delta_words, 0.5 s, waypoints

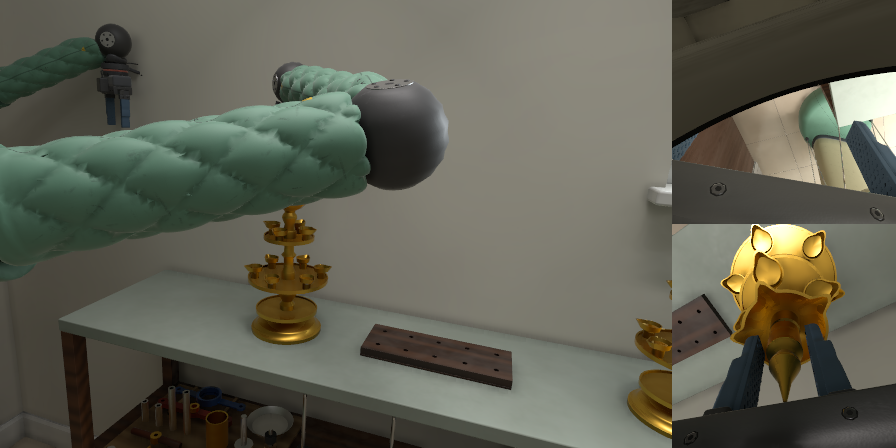R -88 166 980, 0 100 0, -83 0 56, 35. L -598 69 1303, 0 100 0, 66 0 -75, 110. Base. Camera 500, 1 24 97, 100 -6 0

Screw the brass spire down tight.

R left 1 ccw 26 close 35 L right 1 tipaway 0 B500500500
